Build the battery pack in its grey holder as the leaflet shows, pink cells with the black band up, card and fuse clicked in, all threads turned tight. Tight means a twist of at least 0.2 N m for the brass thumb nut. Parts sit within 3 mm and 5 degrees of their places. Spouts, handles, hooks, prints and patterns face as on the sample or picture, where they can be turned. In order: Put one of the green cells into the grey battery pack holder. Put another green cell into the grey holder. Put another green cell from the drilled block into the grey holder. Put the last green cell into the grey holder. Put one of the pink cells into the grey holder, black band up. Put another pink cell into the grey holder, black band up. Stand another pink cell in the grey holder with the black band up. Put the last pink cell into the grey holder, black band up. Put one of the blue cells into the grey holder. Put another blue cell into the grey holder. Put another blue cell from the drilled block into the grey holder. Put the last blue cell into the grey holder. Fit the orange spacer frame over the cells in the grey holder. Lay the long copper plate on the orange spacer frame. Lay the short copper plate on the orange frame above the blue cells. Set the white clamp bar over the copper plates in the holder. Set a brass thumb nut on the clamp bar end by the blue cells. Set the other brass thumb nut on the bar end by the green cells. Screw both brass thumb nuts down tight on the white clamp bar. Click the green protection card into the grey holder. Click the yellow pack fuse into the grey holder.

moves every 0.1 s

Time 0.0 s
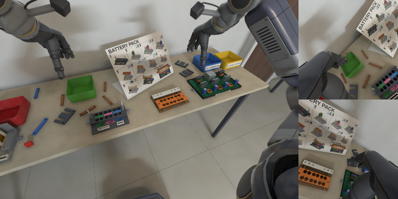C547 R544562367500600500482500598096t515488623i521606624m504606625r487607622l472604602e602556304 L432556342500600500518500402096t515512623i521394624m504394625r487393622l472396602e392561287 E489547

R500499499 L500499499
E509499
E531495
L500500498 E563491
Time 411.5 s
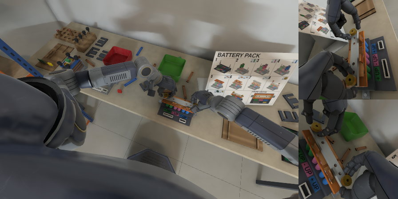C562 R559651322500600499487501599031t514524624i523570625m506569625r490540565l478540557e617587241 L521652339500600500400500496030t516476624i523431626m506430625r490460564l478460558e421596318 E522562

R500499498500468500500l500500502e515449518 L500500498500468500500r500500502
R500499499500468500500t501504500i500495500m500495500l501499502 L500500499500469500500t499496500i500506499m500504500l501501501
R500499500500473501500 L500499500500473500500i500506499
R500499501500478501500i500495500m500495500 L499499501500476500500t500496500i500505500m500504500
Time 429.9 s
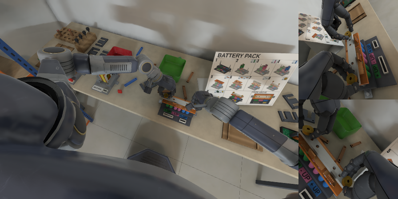C562 R558651322500600500503500600019t508528624i525558625m506565627r491540560l479540555e615592241 L521652339501600500401501511018t523471624i524434626m505441623r490460561l479461555e422581328 E522562

Rt500497500i500505500m500503499r500500501 Lt497505500i500497499m500494500r500500501
Rt502495500i500510500m500506499r500500502l500500502
Rt505495500i500511500m500504500r500500503 Lm501497500
Rt505498501i499509501r499501503l500499502 Lt498501501i500498501m501496501r500500502l500500502
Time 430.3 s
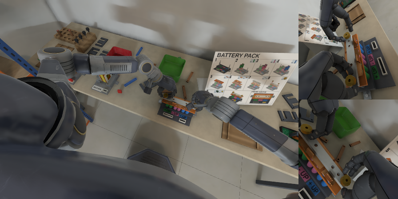C562 R559651323500600500503500600030t510523624i525567625m506570625r491540562l479540556e615591242 L521652338501600500401501512026t521474624i524432625m506436624r490460562l479461555e422581328 E522562

Rt504501501i499503501r499500503l500499502 Lt496501500i500499500
Rt503502500l500500502 Lt496501500m500497501r500500502l500500503
R499500499500493500500r500500502 L500500499500492501500t497501500m500498501r500500502
R499500499500481500500l501500501 L500500499500481501500t498500500
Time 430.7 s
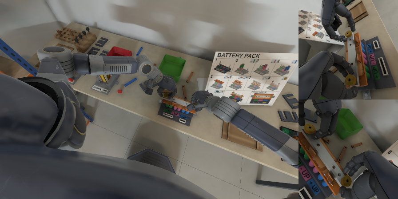C562 R558651322500600500494500600031t515524624i524570626m506570626r490540565l478539559e615590241 L521652339500600500400500503030t516476624i524431625m506432625r491460564l479461558e422580328 E522562

R500500498500472500500e516460508 L499500498500473500500r500500502l500500501e493511491
R500500498500468500500m500499500 L499500498500469500500t499500500e492532480
R499499498500468500500t500503501i500495500m500495500 L500499499500467500500t499496500i500503500m500504500
R500499500500472501500t500504501i500494500m500494500e502448528 L500499501500471500500i500504500m500505500
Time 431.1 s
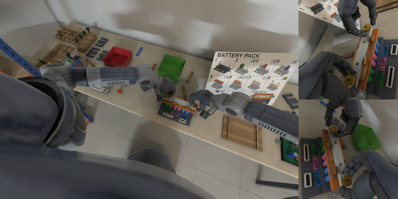C562 R558652322501600499450501587027t515525624i524567626m506567626r490540566l479539559e621570248 L521652338500600499409500458027t515474624i524432625m506433625r491460566l478461559e419591322 E522562

R501499501500477501500t500504500i500494499m500494499e498467520 L500499501501476500500t500496500m500505500
R500498500501482500500t500506500i500493500m500494500 L499499501501481500500t500496500i500504500m500505500
R499498499501490500500t500501500i500494500m500494500 L500499500501490500500t500501500i500504500m500505500
Rm501500500 Lm500505500
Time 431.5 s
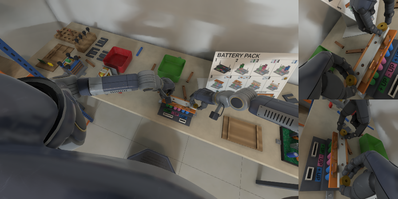C562 R559651323501600501433500574020t515527625i524561626m506562626r490540566l479539559e621561253 L521652339500600500421500439021t515473625i524437625m506438626r491460566l478461559e421600316 E522562

Rt500506498i500498499m500498498 L500500498500500500500i500504501m500500499
R499500498499503500500t501518495i499494498m500493497r500500498l500500499 L499500498500503500500i499504500m500499499
R499500498499510500500t502526491i498490496m499489495r500500497l500500497e500506498 L499500498500511500500t501496499i499500499m500503499
R498500498500517500500t502524492e502518489 L499500498500518500500t501485496i498505497m500509497r500500498l501500499
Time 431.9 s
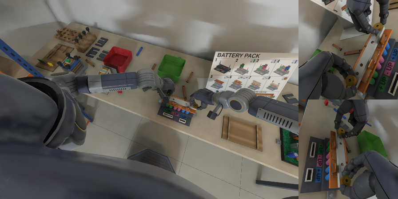C562 R558651322501600499441501580017t514529624i524559625m506562625r490540564l479539557e621562252 L521652339500600500414500448020t515473624i524437625m506439625r491460566l478461559e420598317 E522562

R498500498500523500500m499488495r500500497 L499500498500524500500t502476493i498511496m499513496r500500497l501500497
R498499499500527500500t505527490i498489495m500486494r500500497l501501498 L500500498499527500500t503471490i498515495m499515494
R499499499501529500500t507529489i497488495m500485493l501501498 L499499498499529500500t501473490m499514494r500500497
R500499499501530500500t510531488m499484493r500500497l501501498 L499499498500529500500i498516494r500500497l500500498
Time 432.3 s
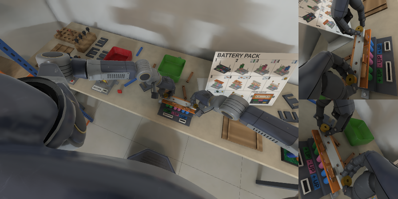C562 R558652322500600500477500597015t507530624i524557624m507563625r490540561l479540555e620580243 L521652339500600500401500486015t520469624i524437625m505442625r491460562l479461556e420583325 E522562

R501498500500527499500t513531488l500500498 L500499497500526500500t497474490i498517494l500500498
R501498500500522499500t516530488m498482492r500501497l500500498 L500499497500521499500t495475490r499500497l500499498
R502498500501513499500t519530488l500500498 L500499496500513499500t492475490r499500497l501499498
R501498499500505500500 L500499496
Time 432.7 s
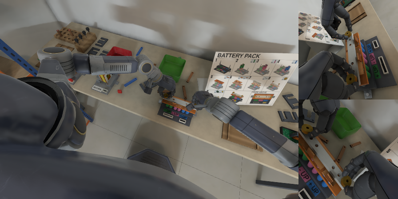C562 R558651322500600500502500600014t505531623i524558624m506562625r490541558l479540552e614593240 L521652339501600500401501511013t523468624i524437625m505444624r490460559l479460554e422581328 E522562

Rt521531488i498488496r500501498l500501499 Lt489475490m500509495r500499498l500499498
hold
Rt522531487i497487495m500484492l500501499 Lt488475490l500499498
Rr499501499l500501499 Lt487475490m501509495r500499499l500499499
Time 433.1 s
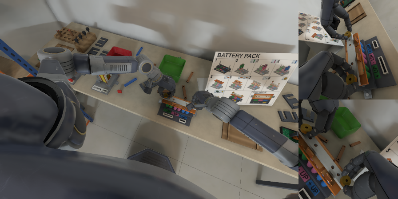C562 R559651322500600500502500600015t508530624i525558625m506562625r490542556l478541551e614593240 L521652339501600500401501511013t523469624i524437625m504444624r490459557l478459552e422581328 E522562

R498499498t511516496i498493498m500492497r500501500 Lt494487496i498508497m501505497
Rt499500500i500499500m499500500r500500501l500500501 Lt501500500i500499500m500501500r500500501l500500501
Rt499499500i500501500m499501500r500499501l500499501 Lt500501500i500498500m500499500r500501501
Rt500497500i500502500m499503500r500499500 Lt500502500i500498500m499497500
Rt501497500i500504500m499503500 Lt499503500i500497500m500496500
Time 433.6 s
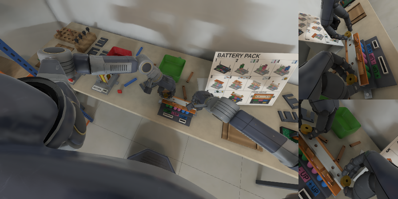C562 R558651322500600500503500600019t505528624i525560625m506564626r490541557l478541552e614593240 L521652339501600500401501511017t524471624i524435626m504443625r490460558l478459552e422581328 E522562

Rt504493500i500509500m499507500r500500502l501500502 Lt497507500i500493500m500488500r500500502l500501501
Rt506494500i499509499m500507499r500500504l501498503 Lt494507500i500494500m501486500l500500503
Rt507497501i499507500m501504500r500499503l501499505 Lt493504500i500497500m501486500r500499505l501502505
Rm501501500r500499506 Lm502495501r500500504l500501503
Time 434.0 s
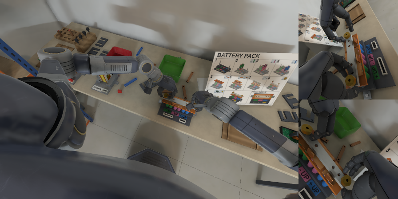C562 R558651322500600500503500600033t511522624i524569625m506571625r490541560l479539555e614593241 L521652338501600500401501512034t519477624i524429626m505429624r490460560l478459555e422581328 E522562

Rt503501500l500500503 Li499501500m501500501r500500504
Rt502501500 Lt498499501m501503501l500500502
Rr500500502l500500502 Lt499500500r500500502
Rr500500502 Lr500500502
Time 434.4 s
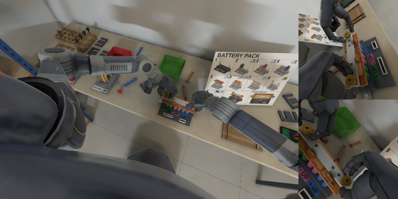C562 R558651322500600500503500600033t515523624i524570625m506571626r490540565l479539559e614593241 L521652339501600500401501512033t516477624i523429625m506429626r490460565l478460558e422581328 E522562

Ll501500501
Rl500500501
hold
Ll500501501
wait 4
R501500499
hold
hold
